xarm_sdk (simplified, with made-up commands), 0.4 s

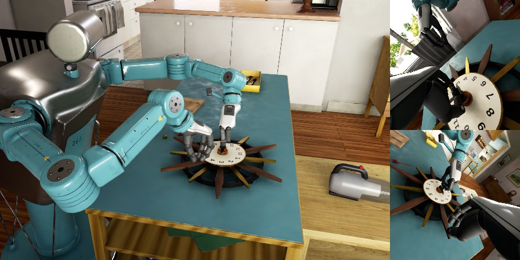R 618 -101 143, 0 0 -100, 71 70 0, 7, tips 15 36 124, 24 58 125, 6 57 125. L 673 98 82, 0 0 -100, -7 100 0, 6, tips 18 -31 107, 18 -61 108, 6 -44 63. Base. Camera 772 -893 655, -18 87 -47, 98 21 1
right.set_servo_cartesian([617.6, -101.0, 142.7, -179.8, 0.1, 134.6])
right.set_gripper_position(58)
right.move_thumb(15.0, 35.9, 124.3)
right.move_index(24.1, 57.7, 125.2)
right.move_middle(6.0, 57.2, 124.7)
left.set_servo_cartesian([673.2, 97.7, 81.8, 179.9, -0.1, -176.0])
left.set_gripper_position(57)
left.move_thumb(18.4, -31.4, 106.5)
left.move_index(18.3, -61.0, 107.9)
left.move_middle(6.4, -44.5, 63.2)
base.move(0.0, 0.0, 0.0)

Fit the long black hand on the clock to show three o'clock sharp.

right.set_servo_cartesian([617.7, -100.9, 142.7, -179.8, 0.1, 134.6])
right.set_gripper_position(56)
right.move_thumb(15.0, 36.0, 123.8)
right.move_index(24.2, 57.9, 125.3)
right.move_middle(5.9, 57.4, 124.8)
left.set_servo_cartesian([673.1, 97.7, 71.3, 179.9, 0.0, -176.0])
left.set_gripper_position(0)
left.move_thumb(18.9, -41.5, 101.4)
left.move_index(20.3, -49.2, 101.9)
left.move_middle(6.5, -44.6, 63.2)
